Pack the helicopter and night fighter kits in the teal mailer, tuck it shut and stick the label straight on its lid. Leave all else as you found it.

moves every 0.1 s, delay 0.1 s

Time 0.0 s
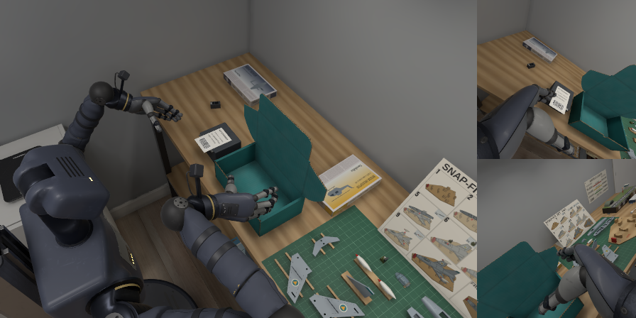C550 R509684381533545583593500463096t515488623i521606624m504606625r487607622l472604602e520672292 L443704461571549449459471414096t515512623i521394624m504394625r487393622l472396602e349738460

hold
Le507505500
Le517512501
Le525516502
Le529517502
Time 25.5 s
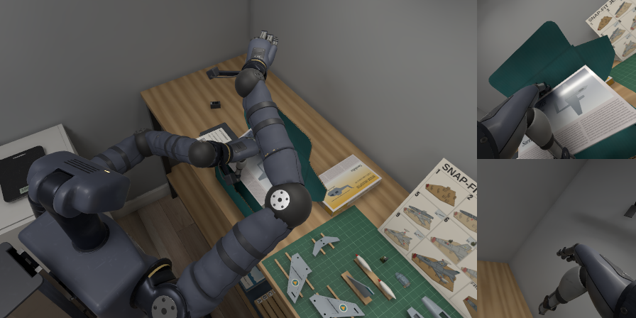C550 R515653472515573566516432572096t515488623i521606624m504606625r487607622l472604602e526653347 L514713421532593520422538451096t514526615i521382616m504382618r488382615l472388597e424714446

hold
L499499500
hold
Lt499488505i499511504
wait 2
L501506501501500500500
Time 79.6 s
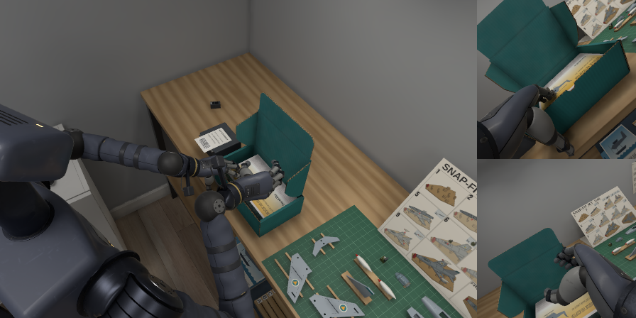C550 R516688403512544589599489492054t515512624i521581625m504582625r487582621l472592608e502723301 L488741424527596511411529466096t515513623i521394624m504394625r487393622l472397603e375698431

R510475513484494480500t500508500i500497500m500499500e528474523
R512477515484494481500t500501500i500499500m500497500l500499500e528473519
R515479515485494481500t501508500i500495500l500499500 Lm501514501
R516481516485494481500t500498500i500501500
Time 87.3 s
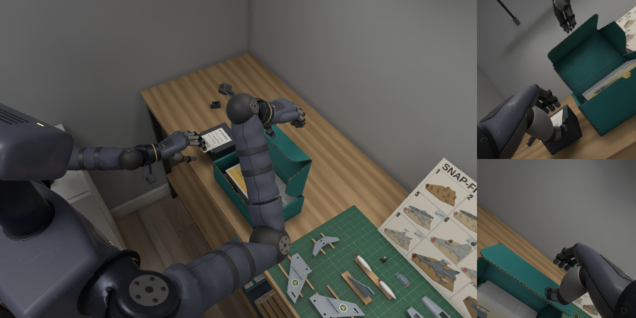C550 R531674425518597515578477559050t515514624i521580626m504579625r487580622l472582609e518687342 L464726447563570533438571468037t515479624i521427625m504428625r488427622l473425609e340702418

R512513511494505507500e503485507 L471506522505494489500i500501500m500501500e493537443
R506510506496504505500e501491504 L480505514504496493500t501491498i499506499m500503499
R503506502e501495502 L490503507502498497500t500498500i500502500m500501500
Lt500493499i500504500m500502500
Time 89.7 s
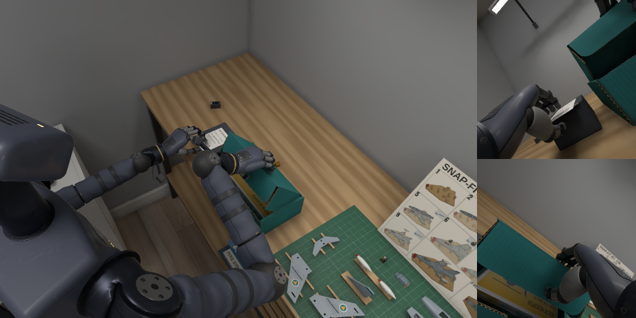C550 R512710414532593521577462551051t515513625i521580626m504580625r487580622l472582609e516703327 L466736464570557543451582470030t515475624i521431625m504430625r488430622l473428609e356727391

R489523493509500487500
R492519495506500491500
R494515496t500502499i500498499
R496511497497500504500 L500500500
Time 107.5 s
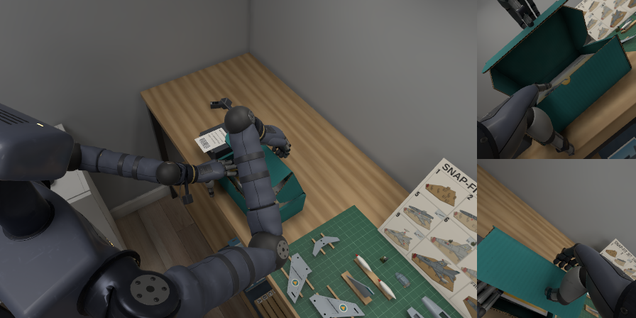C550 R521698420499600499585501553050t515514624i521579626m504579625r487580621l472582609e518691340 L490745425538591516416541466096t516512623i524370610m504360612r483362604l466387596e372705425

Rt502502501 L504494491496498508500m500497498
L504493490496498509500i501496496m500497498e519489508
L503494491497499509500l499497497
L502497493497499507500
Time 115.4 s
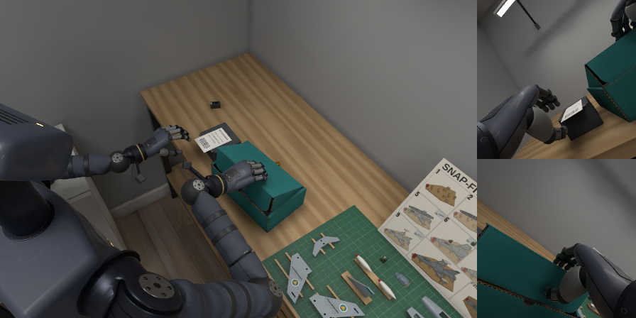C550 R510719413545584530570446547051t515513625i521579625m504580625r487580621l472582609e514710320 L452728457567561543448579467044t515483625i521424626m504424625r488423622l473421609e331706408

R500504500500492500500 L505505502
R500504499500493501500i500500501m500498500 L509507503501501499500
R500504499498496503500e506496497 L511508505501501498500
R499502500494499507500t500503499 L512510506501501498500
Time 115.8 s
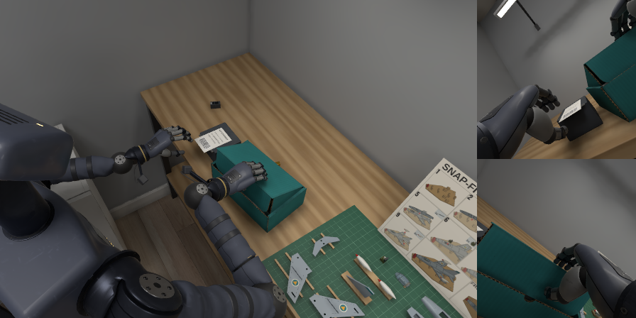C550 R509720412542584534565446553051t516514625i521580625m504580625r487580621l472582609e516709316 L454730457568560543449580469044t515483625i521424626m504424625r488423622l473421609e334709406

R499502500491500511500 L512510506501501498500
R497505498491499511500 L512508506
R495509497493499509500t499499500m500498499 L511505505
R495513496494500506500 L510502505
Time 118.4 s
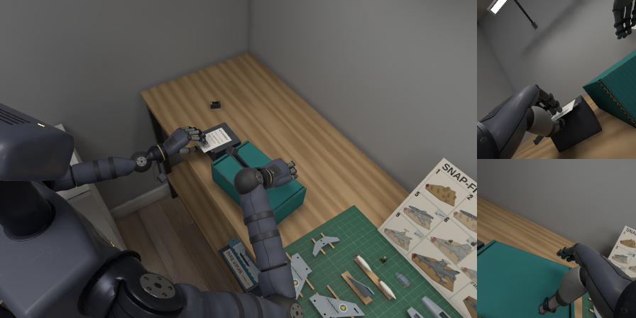C550 R528717414497593536582482554096t515488623i521606624m504607625r487607622l472604603e524704308 L467736464570557543451582470012t515467625i521441626m504438625r488440622l472434609e348716407

R546501512511503513500 Lt500494500i500507500m500505500r500506500l500506500
R542501510510503511500 Lt500493499i500502499m500505500l500506500
R530501507507503508500 Lt500496499m500505500r500504500l500506500
R518501505504502505500 L500501500t500496499i500503499m500501500r500501500l500507500
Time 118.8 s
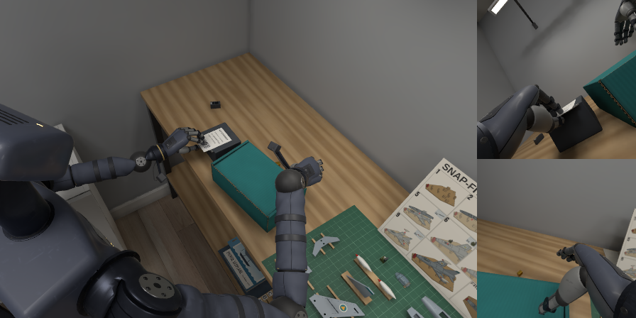C550 R547717419482584551587490548096t515488623i521606624m504607625r487607622l472604603e526702306 L467735464570557543451582470003t515462626i521445627m504444626r487447622l472441610e348716407

R508501503 L499499500t501490497i499509498m500502499r500502499l500507500
L497496498t502483494i499512497m500503498r500503499
L494490496t502480492i499514495m500505497r501504498
L490485494t502483493
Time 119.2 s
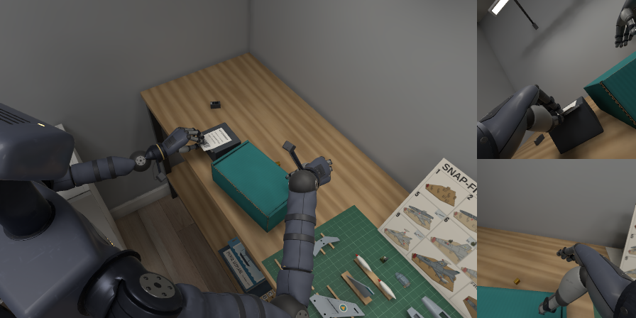C550 R552717421479582554588493546096t515488623i521606624m504607625r487607622l472604603e526701306 L467734464570557543451582470000t515459625i521446627m504445626r487447622l472449610e348716407

L487479492500500499500i499514495m501506498r501504498l501501500
L487475493i498513495m501506497r500501500
L487470492t502486495
L490466491
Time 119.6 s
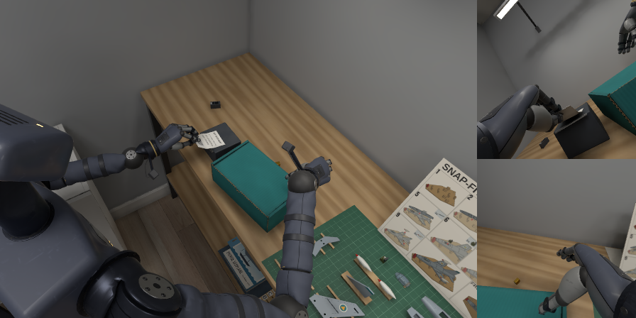C550 R552717421479582554588492546096t515488623i521606624m504607625r487607622l472604603e526702306 L462726461570557543452582470000t515457624i522448626m504445626r488451620l473450610e341713407

L500463487500499500500
L512464483499498500500
L527469479499497501500
L539476476499497502500e538500521
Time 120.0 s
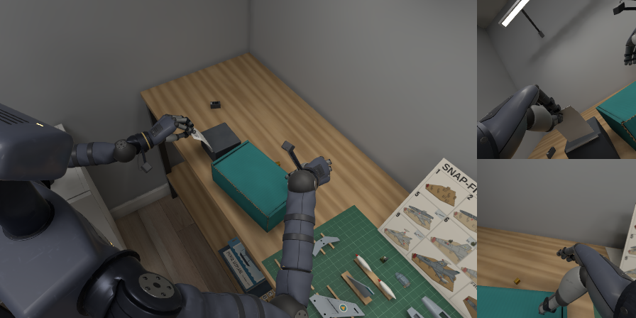C550 R552717421479582554588492546096t515488623i521606624m504607625r487607622l472604603e526702306 L461710456569557544452582469000t515457624i521448626m505446625r488450621l473451610e337701417

L545483474499497502500e549508516
L546488473499497502500
L546493472499497502500
L546498472499496501500e558518492
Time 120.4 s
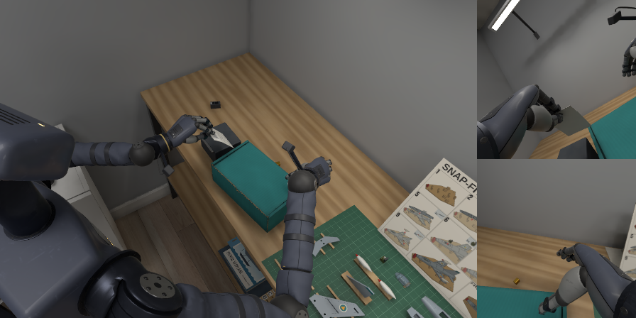C550 R552717421479582554588493546096t515488623i521606624m504607625r487607622l472604603e526702306 L480702445565560547451580465000t515457624i521448626m505446625r488450621l473451610e356704424

L546501471500496500500e557517486
L546502471501497499500e554516480
L544503472501497498500e550513477
L539504475502497497500e543509478
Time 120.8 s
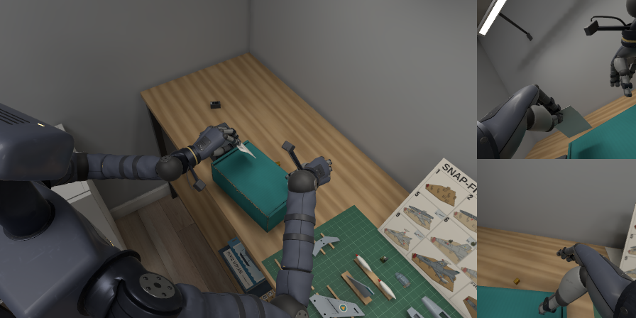C550 R552717421479582554588493546096t515488623i521606624m504607625r487607622l472604603e526702306 L500702432562560550453580463000t515457624i521448626m505446625r488450621l473451610e381712418

L528503482502498498500
L516501489501499499500
L506500495
hold
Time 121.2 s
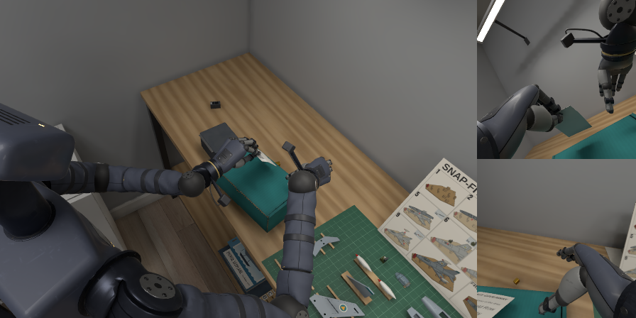C550 R552717421479582554588493546096t515488623i521606624m504607625r487607622l472604603e526702306 L513703424562557553456582463000t515457624i521448626m505446625r488450621l473451610e396714411

hold
hold
hold
hold
R499499500
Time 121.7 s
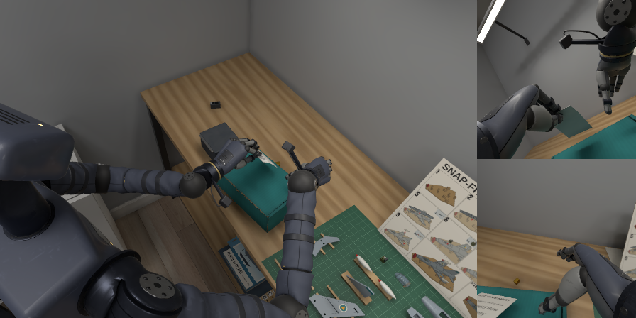C550 R552717421479582554588493546096t515488623i521606624m504607625r487607622l472604603e526702306 L513704424562557553457582463000t515457624i521448626m505446625r488450621l473451610e396715410

hold
hold
hold
hold
hold
hold
L500500500
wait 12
Lt503486495m500507497r500501500
hold
L500503500499499499500
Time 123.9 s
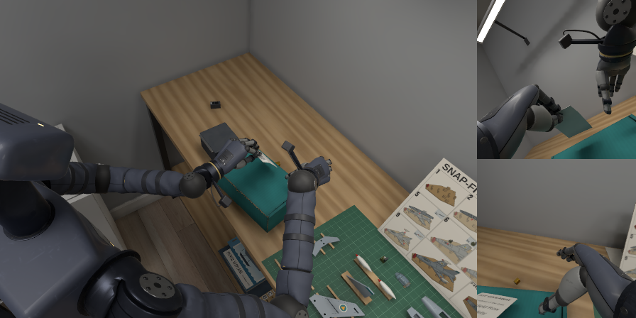C550 R552717421479582554588493546096t515488623i521606624m504607625r487607622l472604603e526702306 L513704424562557553457582463000t515457624i521448626m504446625r488451621l473451610e396715410

R499500501 L500506500498497498500
R498501502 L500510500497496497500
R497502503 L500513500497497497500
R496503504 L499513500498498498500
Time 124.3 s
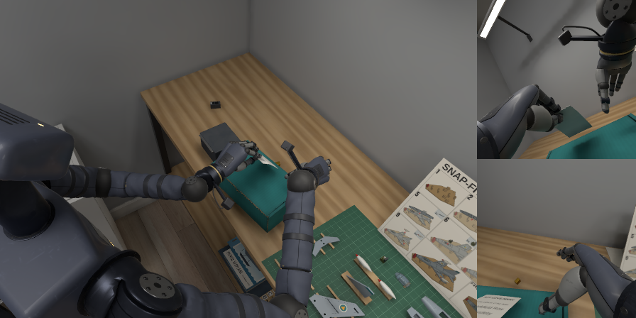C550 R551717421479582554588493546096t515488623i521606624m504607625r487607622l472604603e526702307 L514707424562557554461582458000t515458624i521448626m504446625r488451621l473451610e397716408

R495504505 L499512500
R494504506 L499512499
R494504506 L498512498
R495504506 L497512497499500501500
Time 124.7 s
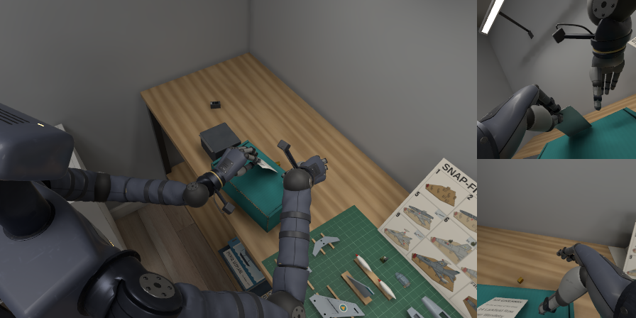C550 R549719424479582554588493546096t515488623i521606624m504607625r487607622l472604603e525703309 L513712424562557554462582457000t515458624i521448626m504446625r488451621l473451610e396718405

R495504506 L496512497498500502500e496501500
R494503506 L495511496497500504500
R495503506 L494510495496500505500
R496503505e500499503 L494511495495500506500
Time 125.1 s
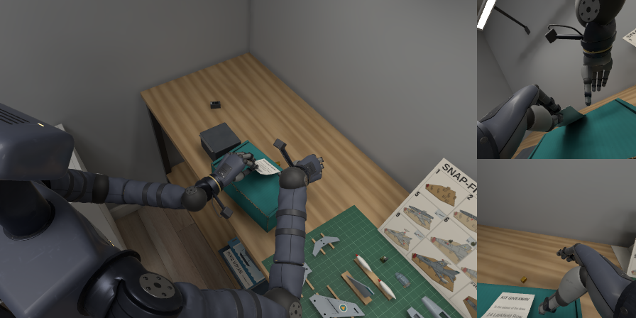C550 R547721426479582554588493546096t515488623i521606624m504607625r487607622l472604603e523704311 L511718422559561552459579454000t515458624i521448626m504446625r488451621l473451610e394719404

R496503504 L494511496495500506500
R497502502 L495512496495500506500
R497501502 L496512496495500505500
L497510497496500504500
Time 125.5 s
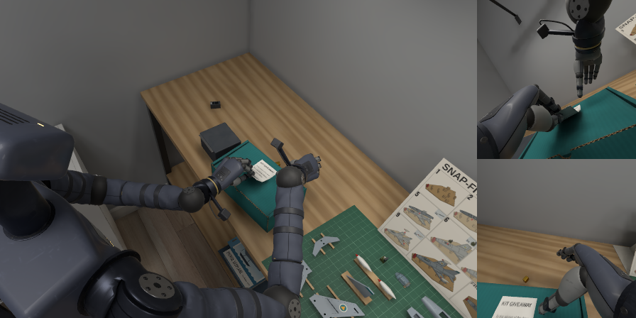C550 R545722428479582554588493546096t515488623i521606624m504607625r487607622l472604603e523704312 L509723420554570547452571448000t515458624i521448626m504446625r488451621l473451610e393720403

L498507498497500504500
L498504498
L499502499499500501500m500506496r500502499
hold
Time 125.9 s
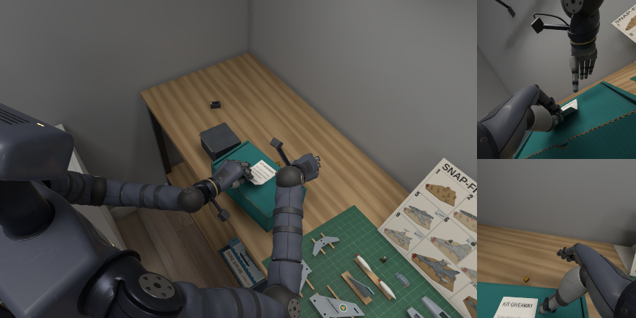C550 R545722428479582554588493546096t515488623i521606624m504607625r487607622l472604603e523704312 L508726419551574544449567446000t515458624i521448626m504447625r488450621l473451610e392720403

R500500500
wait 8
R500500500
Lm501505498r501503499
R497502503
R495504506500499500500
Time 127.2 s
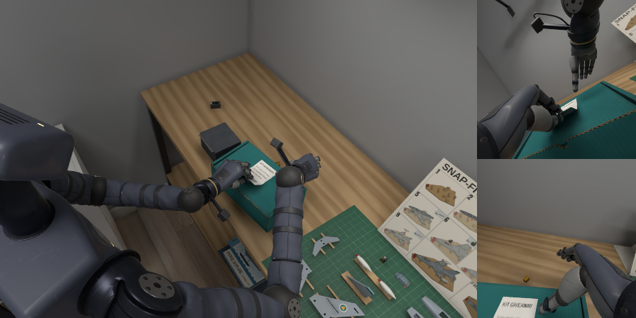C550 R545722428479582554588493546096t515488623i521606624m504607625r487607622l472604603e523704312 L508726419551574544449567446000t515458625i521448626m504447624r487451621l473451610e392720403

R492507509
R491509511
R492510510
R494509507
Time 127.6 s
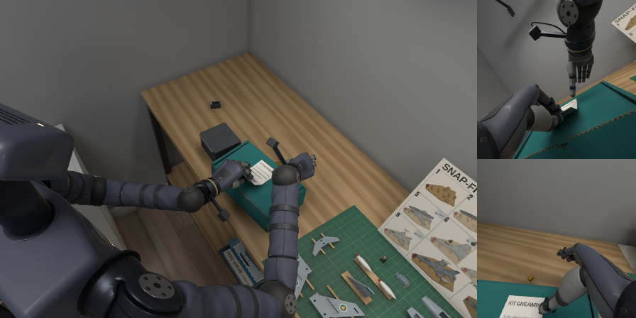C550 R542725432478582553588493547096t515488623i521606624m504607625r487607622l472604603e520705316 L508726419551574544449567446000t515458625i521448626m504447625r488451621l473451610e392720403

R496510504
R498510502 Lt502486494r500504498
R499507502
R499508501
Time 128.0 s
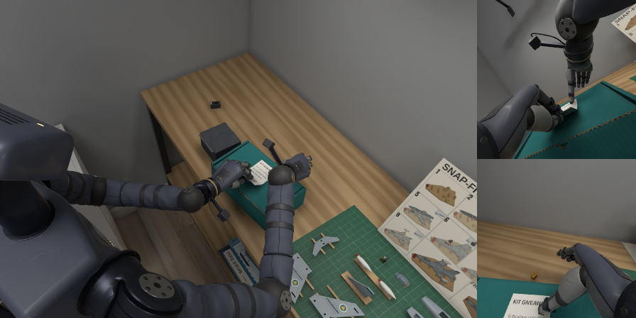C550 R540728434478581554588493547096t516487623i521606624m504606625r487607622l472604603e519706317 L508726419551574544449567446000t515458625i521448626m504447625r488451621l473451610e392720403

R498508501500500499500t498502501
R498507501t497503501
Rt495503501
Rt494504501
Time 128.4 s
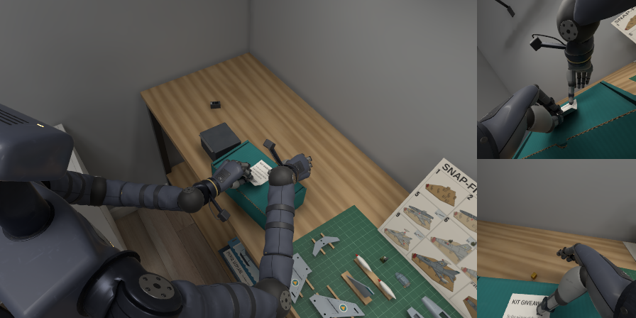C550 R540729434478581554588493547096t519486622i521606624m504606625r487607622l472604603e518706317 L508726419551574544449567446000t515459624i521448626m504447624r487453621l473451610e393720403

Lt501488496i499509496m500503498r501502499
Rt493504501 Lt500496499i500503499m500501500r500501500
Lt500501500i500499500m500499500r500499500l500499500
Rt492505501 Lt500502500i500498500m500498500r500498500l500497500
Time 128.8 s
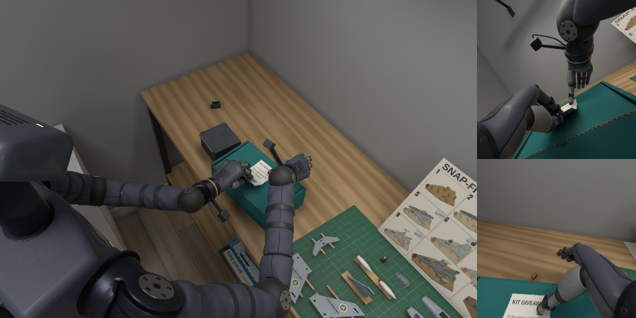C550 R540729434477581554588493547096t518486623i521606624m504606625r487607622l472604603e518706318 L508726419551574544449567446000t515459624i521448626m504447624r488453621l473451610e393720403

Lt500503500i500497500m500496500r500496500l500496500
Rt492505501 Lt500504500i500496500m500495500r500495500l500495500
Rt492505501 Lt500512500i500485501m500489501r499485501l500485500
Rt492505501 Lt500514500i500489500m500492501r500487501l500488500
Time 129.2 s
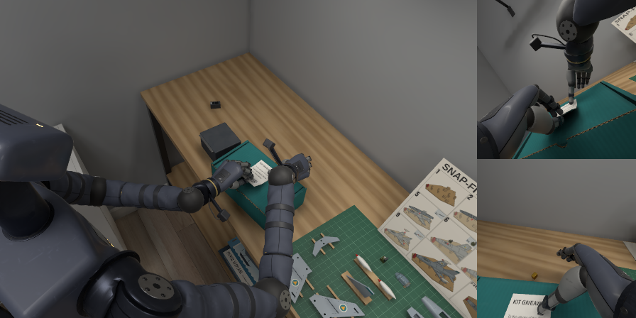C550 R540729434477581554588493547096t517487623i521606624m504606625r487607622l472604603e518706318 L508726419551574544449567446003t515462624i521445626m504443625r487449621l473447610e392720403

Rt491506501 Lt500513499i500493499l501493500
Lt499509499r501495500l500495500
hold
Rt491508502 Lt499499500
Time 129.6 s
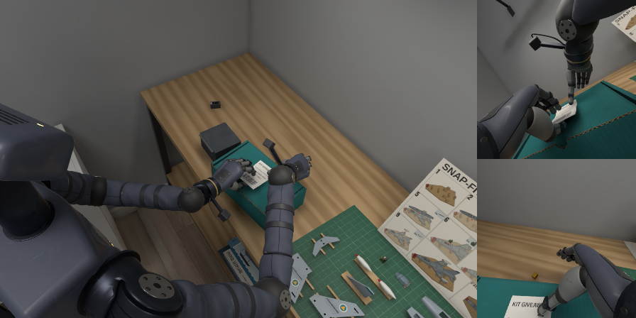C550 R540729435477581554588494547096t516485622i521606624m504606625r487607622l472604603e518706318 L508726419551574544449567446025t516475624i521435625m504435625r487436622l473435610e393720403

Lt500495501
Rt491508501
hold
Rt491509502 Lt500498500
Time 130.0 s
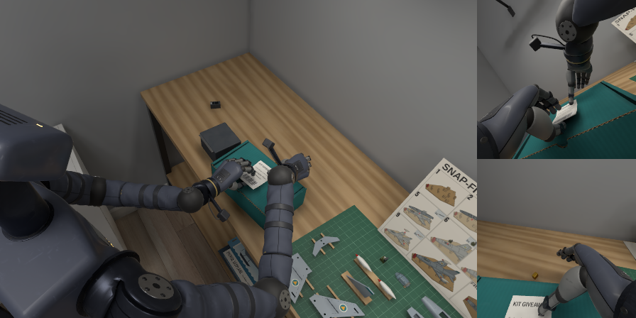C550 R540729434477581554588494547096t516486622i521606624m504606625r487607622l472604603e518706318 L508726419551574544449567446024t515473624i521434625m504435625r488434621l473432610e392720403

Lt500499500
Rt491509502 L499500500
L496499498
Rt491510502 L493499495
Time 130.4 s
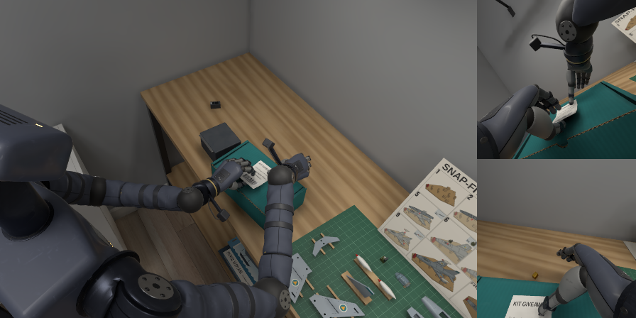C550 R539729434477581554588494547096t515486623i521606624m504606625r487607622l472604603e518706318 L507726419551574544449567446022t515472624i521434625m504435625r488434621l473432610e392720403

L491498493499500501500e495501501
Rt491510502 L489496491498500503500e495500502
Rt491510502 L489494490497500503500
L493491494498501503500
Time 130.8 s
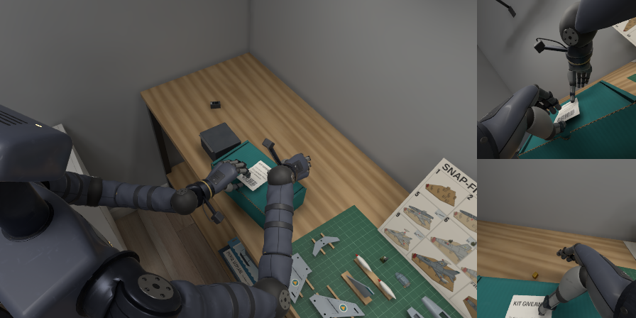C550 R539729434477581554588494547096t515487623i521606624m504606625r487607622l472604603e518706318 L503724416549576543448565445022t515472624i521434625m504435625r488434621l473432610e390721403

Rt491511502 L498486500499502504500
L504480507501503504500
L509480513502504504500
L516488520501504503500e511486517
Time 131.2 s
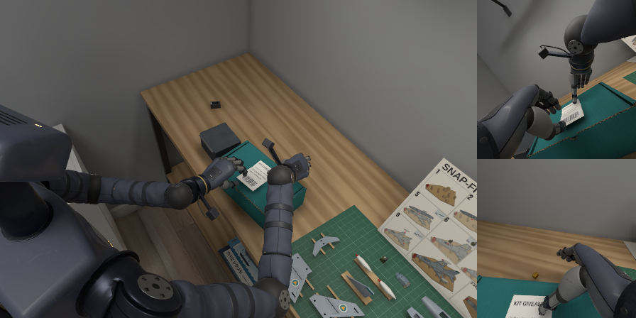C550 R539729434477581554588494547096t515487623i521606624m504606625r487607622l472604603e518706318 L501718415547578541443562446022t515472624i521434625m504435625r488434621l473432610e391719405

L523500528499502502500e514486514
L531509536e519486510
L536513539499500501500e523486507
L532516533498500501500e522488503
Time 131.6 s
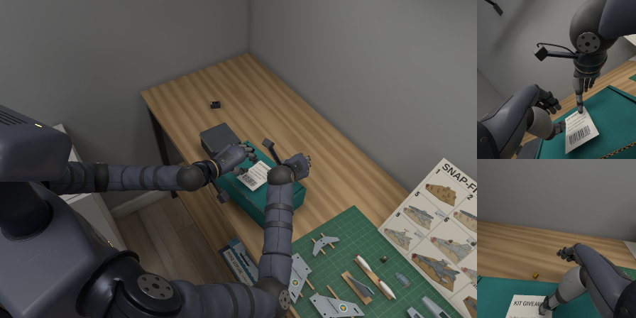C550 R539729434477581554588494547096t515487623i521606624m504606625r487607622l472604603e518706318 L510717426545580540439560448022t515472624i521434625m504435625r488434621l473432610e397713411

Rt492511502 L525517524498500501500e517492500
L517519516e512496498
Rt492512502 L511520510499500501500
L505515503
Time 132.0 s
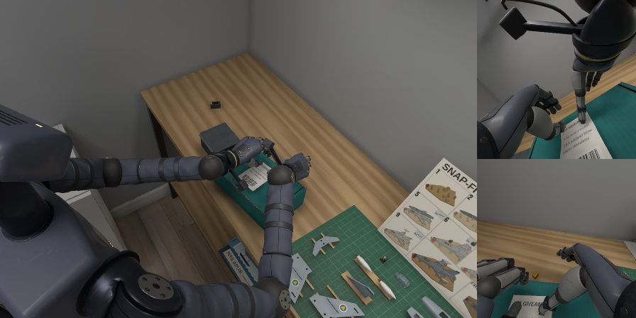C550 R539729434477581554588494547096t515487623i521606624m504606625r487607622l472604603e518706318 L521724437544582538438558446022t515472624i521434625m504435625r488434621l473432610e405709412

L500508497500500499500
L493506491501500499500
L488504485501500499500t500504501
Rt492512502 L484504481501500499500t500506501
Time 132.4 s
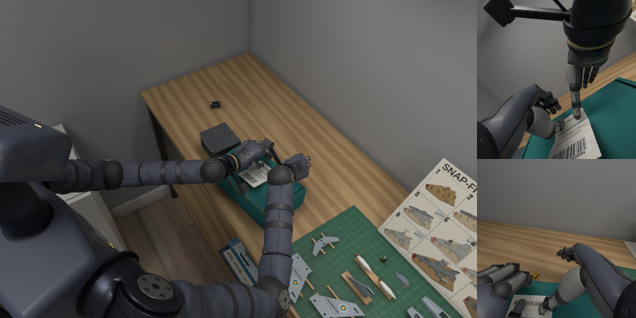C550 R539729434477581554588494547096t515487623i521606624m504606625r487607622l472604603e518706318 L521727436544581538439558447018t515468624i521434625m504435625r488434621l473432610e404711410

L483504481501500499500
L484504480501500498500t500507501e484510494
L485504479502500498500t500508501e485509494
L485504479
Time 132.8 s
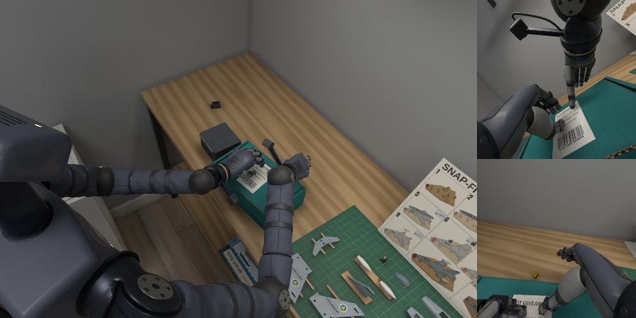C550 R539729434477581554588494547096t515487623i521606624m504606625r487607622l472604603e518706318 L514727428546579540440561448019t515469624i521434625m504435625r488434621l473432610e397716408

L485504480501500499500t500507502
L485501484502500498500t500507502
L487496487502500498500
Rt492513502 L490487491502499498500
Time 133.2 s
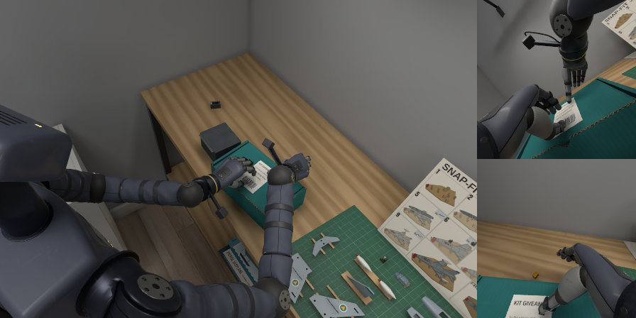C550 R539729434477581554588494547096t515487623i521606624m504606625r487607622l472604603e518706318 L507727419549577542442564450022t515472625i521434625m504435625r488434621l473432610e391720405

L493481494t500500499
L496487497501500499500t500496499e499498504
Lt500495499
hold
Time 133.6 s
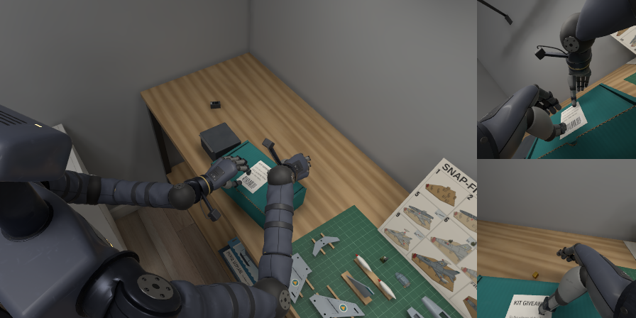C550 R539729434477581554588494547096t515488623i521606624m504606625r487607622l472604603e518706318 L503720416550574544444567451025t515475625i521434625m504435625r488434621l473432610e389720405

Rt492512502
Rt492511502
hold
Rt491510501 L502501501
Rt491509501 L503502501
hold
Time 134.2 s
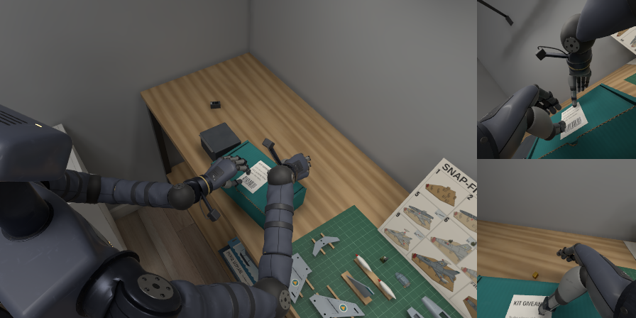C550 R539729434477581554588494547096t515487623i521606624m504606625r487607622l472604603e518706318 L503720416551574544444567451022t515472624i521434625m504435625r488434621l473432610e389720405

Rt491508501
hold
Rt491508500
R502502500t491507500 L498499502t500508500i500492500m500491500r500492500l500492499
R501493500500500499500 L494496503t500517500i500483500m500485500r500488500l501487500
R501482495501499499500t490506500 L487491505t500522500i500478500m500479500r500482501l500481500
